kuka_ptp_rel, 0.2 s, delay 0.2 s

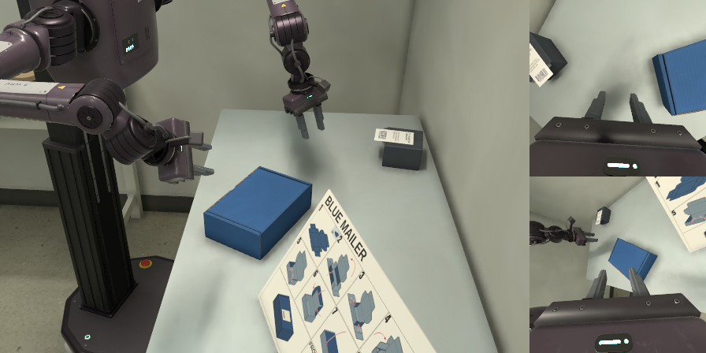R joints 81 93 -81 107 -53 44 -74, 458 -305 1124, 25 78 -58, 35 -63 -70, 40. L joints 105 29 -122 95 -62 -3 -61, 555 154 974, 25 6 -97, -56 -80 -19, 44. Torso joints 803. Base. Camera 888 -1147 1702, -29 78 -55, 94 34 0

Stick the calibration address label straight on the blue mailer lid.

R: PTP_REL {A1 -0.02, A2 0.00, A3 -0.02, A4 -0.10, A5 -0.02, A6 0.07, A7 -0.09}
L: PTP_REL {A1 -3.29, A2 8.70, A3 -0.24, A4 1.61, A5 7.90, A6 -10.82, A7 -19.96}
L: GRIP(22.5)
